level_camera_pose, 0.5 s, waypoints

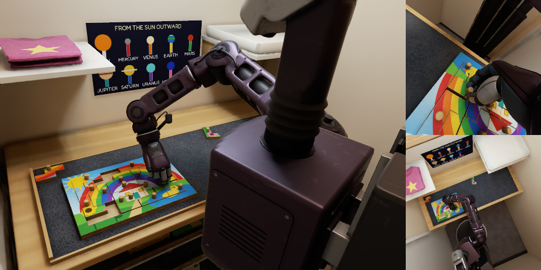R -79 530 675, 4 98 20, 49 16 -86, 6, tips 12 29 105, 20 49 105, 5 47 105, -8 35 52, -18 34 47. Base. Camera 572, 3 49 87, 100 -7 0
R480633419504598520549516414006t500500500i500500500m500500500r500500500l500500500 B500500500

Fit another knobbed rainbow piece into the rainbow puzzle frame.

R481633419504598520549516414002t501504499i500498500
